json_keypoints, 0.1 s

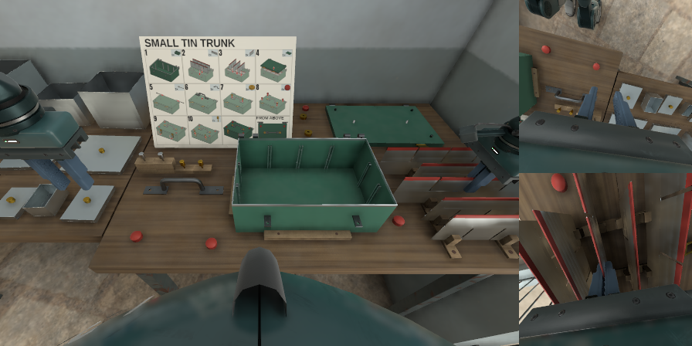R 436 -473 877, 0 -1 -100, 100 0 0, 2. L 355 307 990, 0 0 -100, 0 100 0, 30. Base. Head 0 48. Camera 109 0 1285, 67 0 -74, 0 -100 0
{"right": {"points": [435.1, -472.0, 997.0, 424.8, -472.5, 876.9, 446.4, -472.6, 877.0]}, "left": {"points": [354.6, 307.2, 1109.6, 354.5, 332.2, 989.6, 354.6, 282.2, 989.6]}, "base": [0.0, 0.0, 0.000], "head": [0.000, 0.839]}

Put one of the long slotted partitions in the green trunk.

{"right": {"points": [434.5, -472.0, 1019.0, 424.5, -472.6, 899.0, 444.8, -472.6, 899.0]}, "left": {"points": [353.9, 307.2, 1109.7, 353.9, 332.3, 989.8, 353.9, 282.3, 989.7]}, "base": [-0.1, -0.1, 0.000], "head": [0.001, 0.839]}
